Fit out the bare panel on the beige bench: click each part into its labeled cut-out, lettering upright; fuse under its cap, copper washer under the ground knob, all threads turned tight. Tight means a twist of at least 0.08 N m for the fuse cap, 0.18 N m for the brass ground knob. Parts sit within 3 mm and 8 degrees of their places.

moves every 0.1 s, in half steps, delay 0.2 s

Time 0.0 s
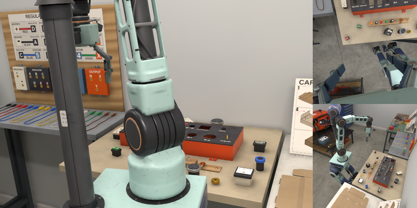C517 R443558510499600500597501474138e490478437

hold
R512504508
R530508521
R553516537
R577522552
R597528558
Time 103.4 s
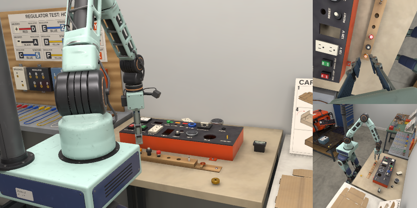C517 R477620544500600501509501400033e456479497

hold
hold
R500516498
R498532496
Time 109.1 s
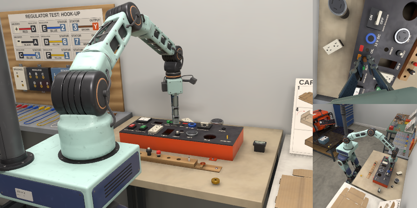C517 R514619589500600502509502400015e477511520

R500542500
R500504502498500500500
hold
hold
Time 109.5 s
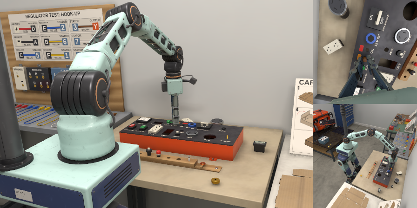C517 R514619589499600502509502400015e477512520

hold
hold
hold
R500500500498502500500
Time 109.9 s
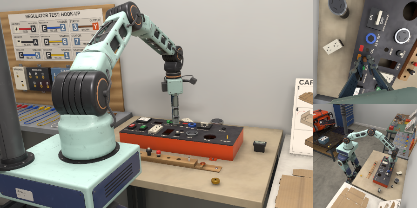C517 R514619589499600502509502400015e477511519

R500494498
R500494498498500500500
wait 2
R500498498500500500500
hold
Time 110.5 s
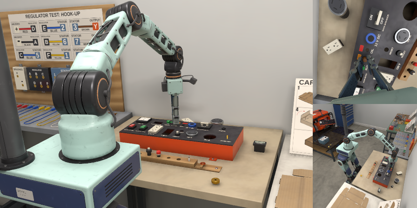C517 R514619589499600502509502400015e477511519

hold
hold
R500500500500500500500
hold
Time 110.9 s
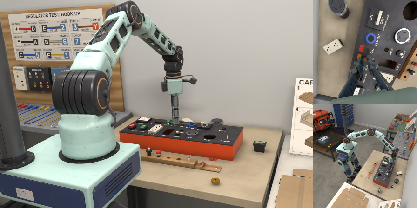C517 R514619589499600502509502400015e477510519

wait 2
R500498500500500500510
R500498500498500500509
R500496498
R498498500498502500500
hold
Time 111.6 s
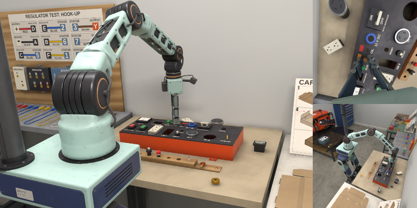C517 R514619589499600502509502400024e477510519

R500502500
hold
R500496500
R500488500
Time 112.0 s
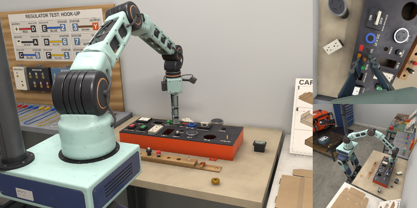C517 R514619589499600501508501400024e477511519

R498470496
R492462486500498500514
R475468455500492500500
R460488423500488500500
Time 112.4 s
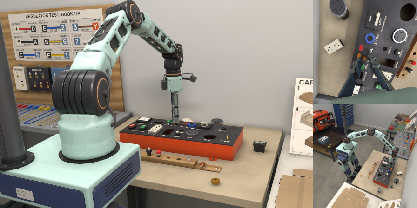C517 R514617589499600501508501400024e476509518

R450500407500486500500
R446508403498484500500
R446514403498486500500
R444514401498486500500
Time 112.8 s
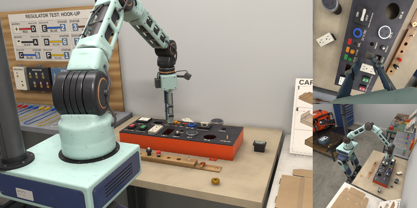C517 R508612577500600502515502401038e471494510

R446512401498486500500
R448512407498486500500
R458514423498488502500
R467512441496492502500
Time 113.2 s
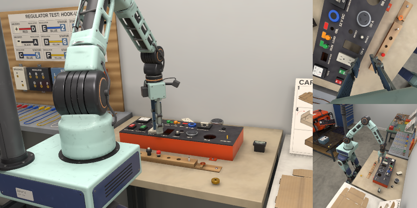C517 R494615553500600502527502404038e466481499

R483512466496494500500
R490514484
R496512494
R498508498
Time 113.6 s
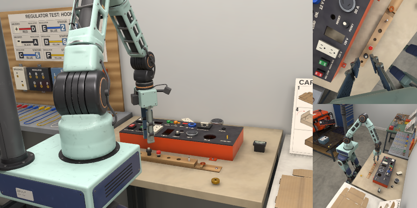C517 R487618540500600501534501406038e464477494

R500504500
hold
hold
R500502500
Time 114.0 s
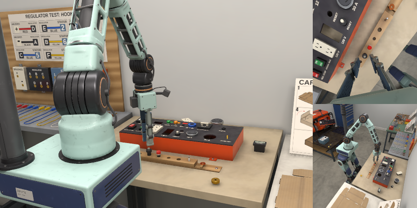C517 R486619539500600500534500406038e464478495

R500518500
R502534500
R502536500
R500528500
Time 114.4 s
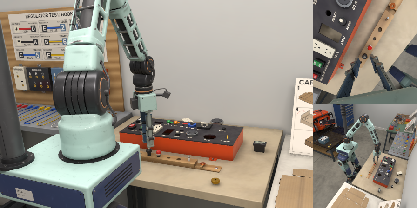C517 R486622539500600500534500406038e464479496

R500518500
R500510500502500500471
R500504500
hold
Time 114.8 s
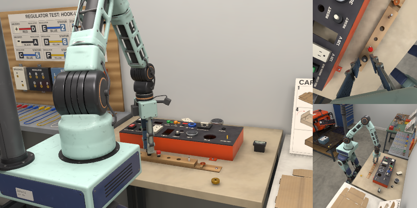C517 R486628539500600500534500406038e466482500

hold
hold
hold
hold
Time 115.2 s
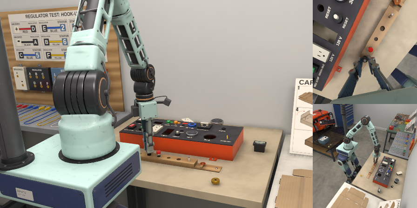C517 R486628539500600501534501406021e466482500

hold
R500496500
R500476500
R504452504
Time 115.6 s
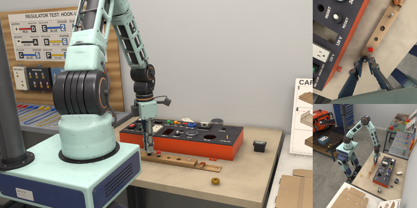C517 R486628539500600501534501406020e466482500

R522432520
R545426539
R567442559
R582464574
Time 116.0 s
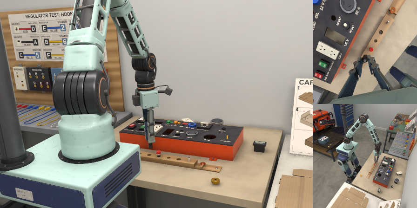C517 R489616542500600501534501406020e465478495

R590478582
R588482580500500500500
R577490570
R561500555
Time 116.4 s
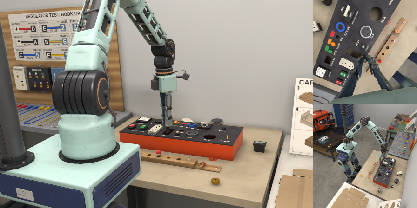C517 R507608558499600500534500406020e471482499

R539510537
R518516516
R506514506
R502510502
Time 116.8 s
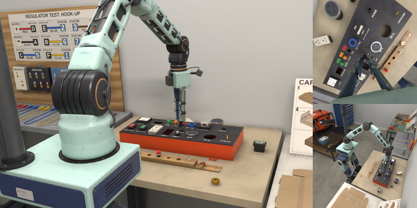C517 R519609568499600500534500406020e479492506

R500506500
hold
hold
hold
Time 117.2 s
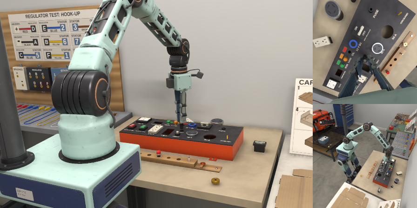C517 R519611569500600500534501406020e479493507

hold
R500504500
R500510500
R500512500
R500512500
R500512500
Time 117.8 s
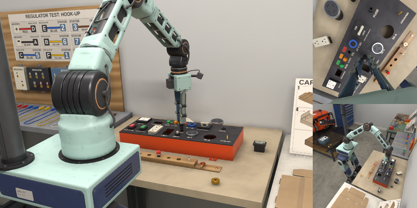C517 R519612569500600500534501406020e479494508

R500512500
R500512500
R500512500
R500512500
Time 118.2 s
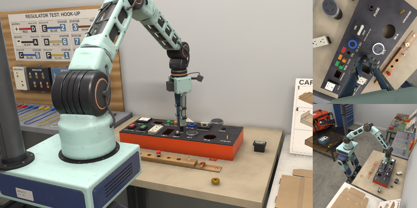C517 R519614569500600501534501406020e480495509

R500510500
R500510500
R500512500
R498512500
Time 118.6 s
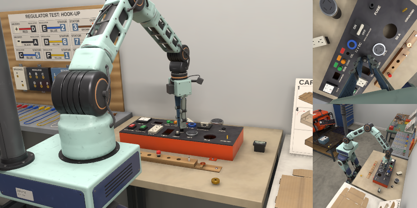C517 R519617569500600501534501406020e480496509

R498512500
R500512500
R500512498
R500512498
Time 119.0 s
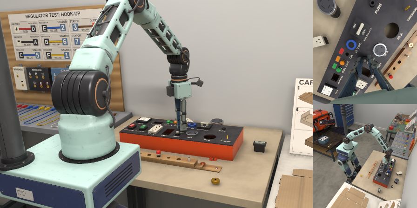C517 R519619569500600501534501406020e480497510

R500516498
R500522500
R498524498
R498530498
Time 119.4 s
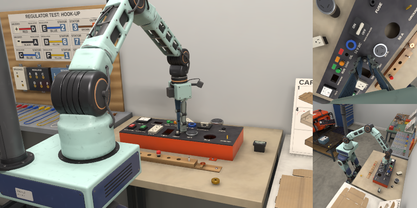C517 R519620569500600501534501406020e481498511

R498534498500500502500
R502504502500500500500
R500504500
hold
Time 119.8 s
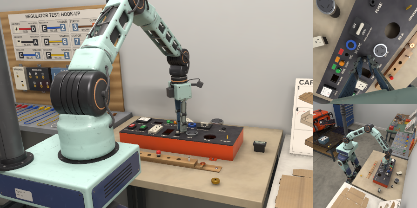C517 R519620569500600501534501406020e481498511

hold
hold
hold
R498500498500500502500
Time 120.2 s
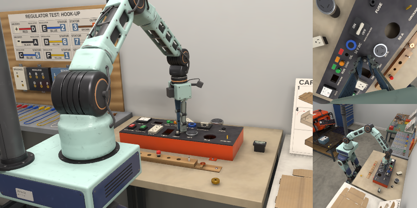C517 R519620569500600501534501406020e481498510

R498496498
hold
hold
R498496498500500502510
R498498498500500502509
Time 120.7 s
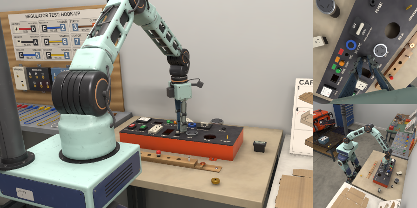C517 R519620569500600501534501406020e481497510

R500498500500500500500
hold
R500496502
R498488498
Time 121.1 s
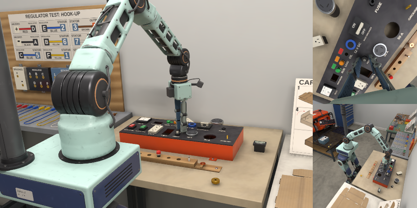C517 R519620569499600501534501406029e481497510

R496472494
R488460482500500500504
R465472449
R442496417
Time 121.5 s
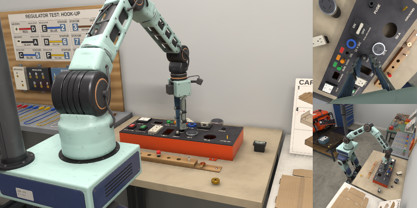C517 R518616568500600501534501406029e480495509

R430514402
R430520400
R436522409
R448520423
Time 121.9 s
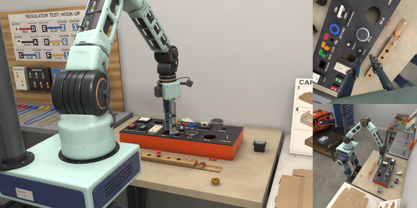C517 R506615550500600501534501406033e474484500

R463518447
R481516472
R492514490
R498510498
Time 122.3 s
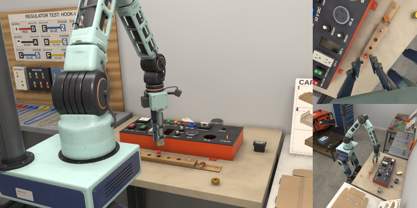C517 R496619536500600501534501406033e470477494

R500506500
hold
hold
hold
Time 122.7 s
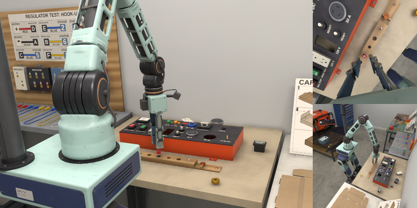C517 R495621535500600501534501406033e470478495

R502516500
R504532502
R502532502
R500524500
R498514500
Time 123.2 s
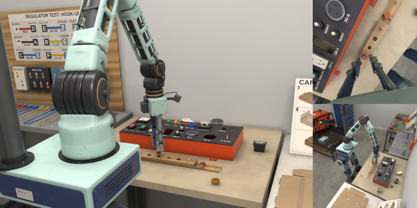C517 R495625535500600501534501406033e471480497

R500508500500500500474
R500504500
hold
hold
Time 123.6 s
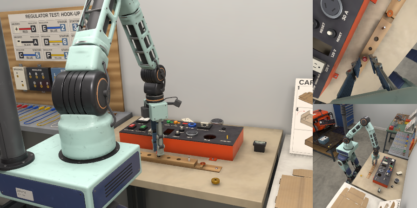C517 R495628535500600500534501406033e472482499

hold
hold
R500496500
R500476500
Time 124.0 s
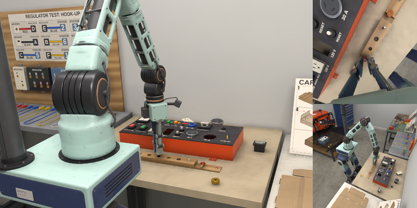C517 R495629535500600500534501406016e472482499

R502452504
R513432524500504500500
R527426553500508500500
R542444579498512500500
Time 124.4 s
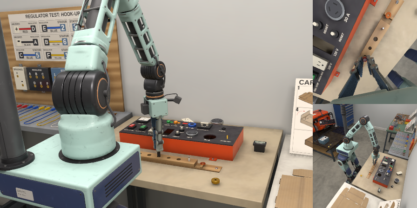C517 R495623536500600501534501406015e471479496

R550468597498514500500
R554482607500516500500
R556486607502516500500
R556486607502516500500
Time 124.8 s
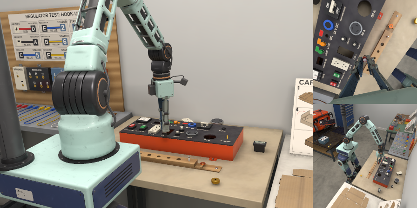C517 R504611551499600500526500404015e470481498

R554488603502516500500
R546494593502514498500
R536502575504510498500
R523512547504506500500
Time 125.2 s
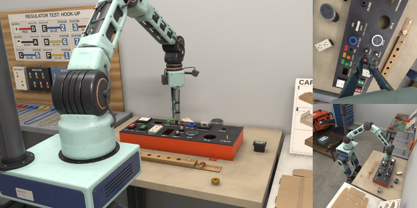C517 R516608574498600499514499401015e476495510

R512518522
R504516508
R500510502
hold
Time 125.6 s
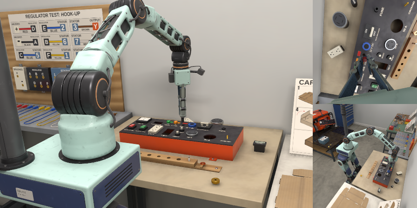C517 R521610585498600500509500400015e481506516

hold
hold
hold
R502504502
R502510502
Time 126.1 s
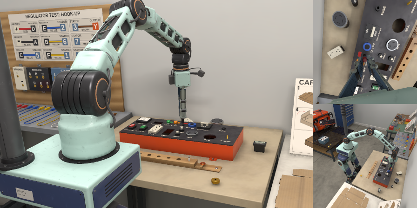C517 R522611585499600501509501400015e481507516

R502512500
R500512500
R500512500
R500512500
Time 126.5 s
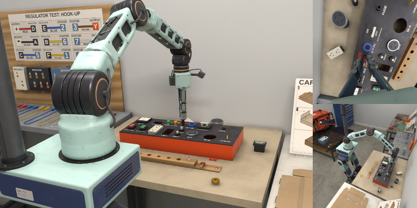C517 R522613586499600501509501400015e481508517

R500512500
R500512500
R500510500
R500510500
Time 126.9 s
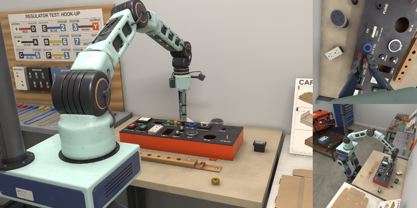C517 R522616586499600501509501400015e482509517

R500510500
R500512500
R500512500
R500510500
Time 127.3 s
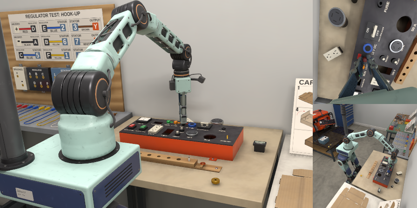C517 R522618586499600501509501400015e482510518

R500514498
R500518498
R500522498
R500528500
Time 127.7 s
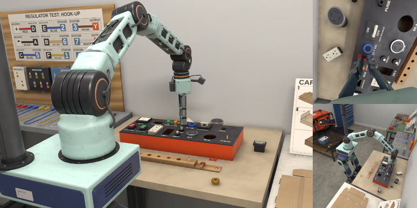C517 R522619586499600501509501400015e482511518

R500532500
R500536498
R500540500
R502504502
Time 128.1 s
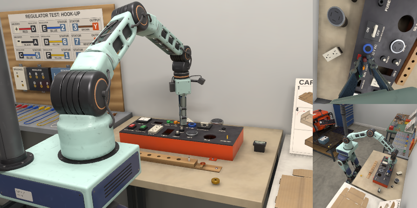C517 R522619585499600502509502400015e482511518

hold
hold
hold
hold
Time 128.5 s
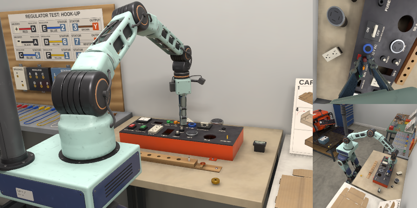C517 R522619586498600501509501400015e482511518

hold
R500500500
R500494500
hold
hold
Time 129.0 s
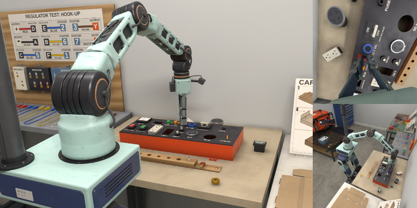C517 R522619586499600501509501400015e482511518

R500500500
R500500500500500500500
hold
hold
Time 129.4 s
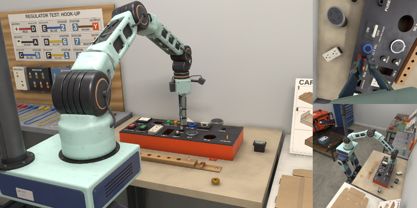C517 R522619586499600501509501400015e482511518

R500498500500500500510
R500496500500500500509
hold
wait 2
R500500500498500498500
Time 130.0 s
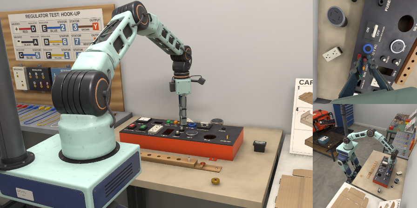C517 R522619586499600501509501400017e482511518

hold
hold
R500500498
R500496498
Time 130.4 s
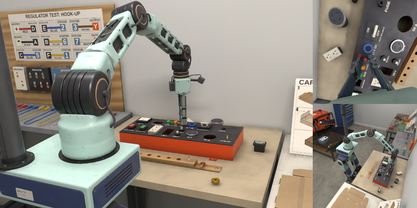C517 R522619586500600501509501400024e481511518

R500486500
R500470500
R500460500
R498458500
R498468500
